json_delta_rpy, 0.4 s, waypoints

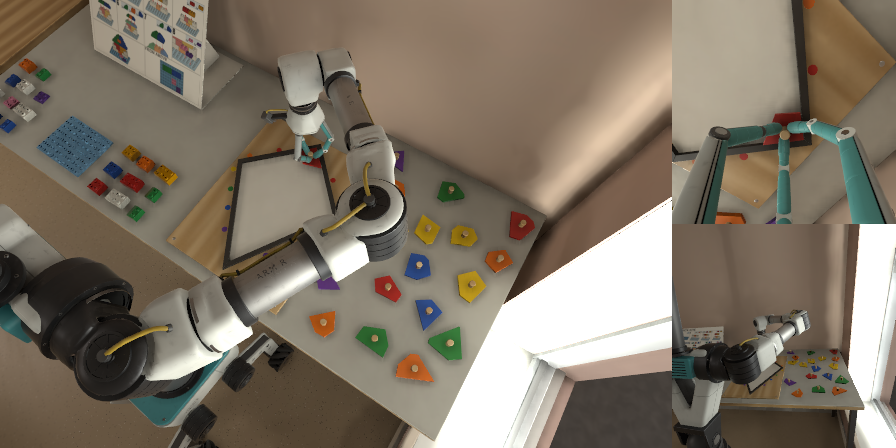R 630 -53 32, 2 1 -100, 98 21 3, 9, tips 0 -10 199, 10 6 199, -10 6 199. Base. Camera 207 -473 941, 31 25 -92, 60 -80 -1

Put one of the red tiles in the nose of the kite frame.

{"arm": {"position": {"x": 1.5, "y": 0.0, "z": -5.2}, "grip": 0.00, "thumb": {"thumb_x": 0.0, "thumb_y": 4.8, "thumb_z": -1.4}, "index": {"index_x": -7.4, "index_y": -5.4, "index_z": -2.8}, "middle": {"middle_x": 3.9, "middle_y": -2.5, "middle_z": -0.8}}}
